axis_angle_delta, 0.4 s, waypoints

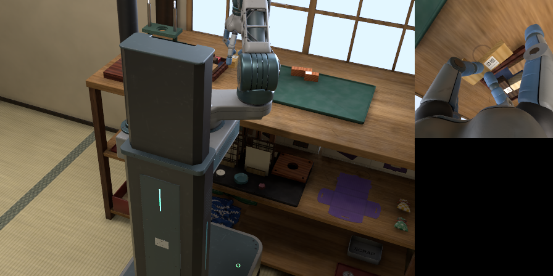R 579 63 885, 0 0 -100, -2 100 0, 8, tips 0 -14 156, 99 0 155, 0 13 156, -101 0 154. Base. Camera -1109 -482 1737, 75 29 -59, 38 -92 3

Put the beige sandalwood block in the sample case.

position: 0.9 10.2 -0.1; rotation: 0.24 0.01 -0.97 2.6; gripper: 0.0; thumb: 0.0 1.3 -0.7; index: 0.0 0.0 0.0; middle: 0.0 -2.1 -1.3; ring: 0.1 0.0 0.0
base: 0.0 0.0 0.0
